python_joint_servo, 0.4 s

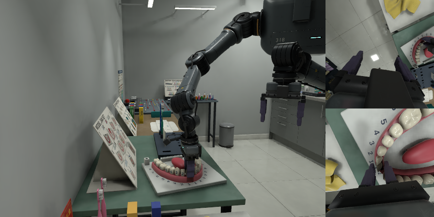R joints 47 32 -71 48 -61 -21 -34, 504 -335 57, -1 1 -100, -79 -62 0, 27. L joints 23 -10 -37 91 15 -115 24, 462 -33 299, 0 0 -100, 0 -100 0, 94. Torso joints 679. Base. Camera 1256 -13 467, -85 -50 -18, -51 86 -1
right.servo_j([0.813, 0.567, -1.232, 0.840, -1.059, -0.358, -0.600])
right.gripper.move(0.027)
left.servo_j([0.396, -0.170, -0.651, 1.583, 0.260, -2.011, 0.426])
left.gripper.move(0.094)
torso.move(0.679)
base.move(0.000, 0.000, 0.000)

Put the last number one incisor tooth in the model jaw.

right.servo_j([0.808, 0.773, -1.186, 1.246, -1.156, -0.436, -0.502])
